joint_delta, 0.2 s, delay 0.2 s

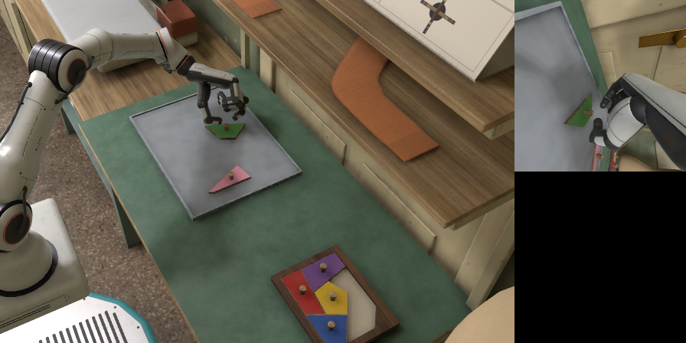R joints -35 47 73 143 -82 -100, 712 207 852, -8 -68 -73, 99 -13 1, 15, tips 25 41 155, 24 93 157, 9 61 105, -14 57 94, -30 55 84. Torso joints 435. Camera 197 -930 1980, 32 60 -73, 88 -47 0

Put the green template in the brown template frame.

R500509497501499507500t500500500i500500500m500500500r500500499l500500500
